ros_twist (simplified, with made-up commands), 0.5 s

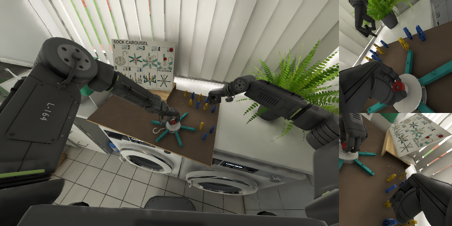R 604 -219 124, 0 0 -100, 71 71 0, 0, tips 18 37 68, 14 40 105, 6 37 62, -9 34 56, -19 33 50. L 514 -5 56, 0 -1 -100, -48 88 -1, 18, tips 18 -22 104, 21 -53 105, 5 -52 104, -8 -36 47, -18 -35 43. Base. Head 2 49. Camera 131 2 580, 65 3 -76, 4 -100 0

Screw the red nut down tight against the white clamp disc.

right_twist: {linear: {x: 0.001, y: 0.000, z: -0.001}, angular: {x: 0.00, y: 0.00, z: 0.00}}
right_gripper: {position: 0.000}
right_thumb: {thumb_x: 0.000, thumb_y: 0.000, thumb_z: 0.000}
right_index: {index_x: 0.000, index_y: 0.000, index_z: 0.000}
right_middle: {middle_x: 0.000, middle_y: 0.000, middle_z: 0.000}
right_ring: {ring_x: 0.000, ring_y: 0.000, ring_z: 0.000}
right_little: {little_x: 0.000, little_y: 0.000, little_z: 0.000}
left_twist: {linear: {x: 0.000, y: 0.000, z: 0.006}, angular: {x: 0.00, y: 0.00, z: 0.01}}
left_gripper: {position: 0.002}
left_thumb: {thumb_x: -0.005, thumb_y: 0.000, thumb_z: -0.002}
left_index: {index_x: 0.000, index_y: 0.000, index_z: 0.000}
left_middle: {middle_x: 0.000, middle_y: 0.000, middle_z: 0.000}
left_ring: {ring_x: 0.000, ring_y: 0.000, ring_z: 0.000}
left_little: {little_x: 0.000, little_y: 0.000, little_z: 0.000}
cmd_vel: {linear: {x: 0.000, y: 0.000}, angular: {z: 0.000}}
head: {pan: 0.00, tilt: 0.00}
